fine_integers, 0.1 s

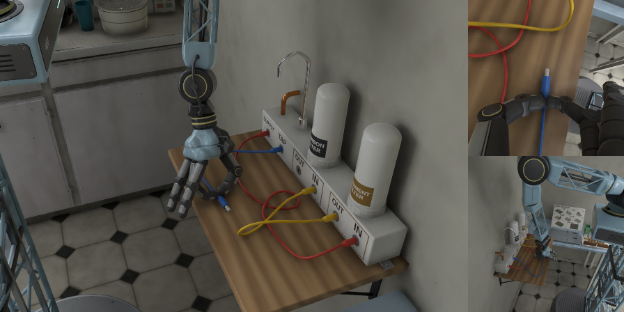R 463 21 889, 7 -40 -92, -93 -36 9, 0, tips 0 -14 157, 30 110 169, 0 7 161, -30 111 168. Camera 329 -821 1649, 16 78 -60, 98 -20 0
46349,2137,88948,23391,-15628,4083,0,0,-1376,15711,3034,11033,16857,0,704,16130,-3034,11069,16826

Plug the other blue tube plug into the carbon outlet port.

46249,2117,92368,23698,-15164,4182,0,0,872,14108,3034,10398,17270,0,-2946,12875,-3034,10305,17280
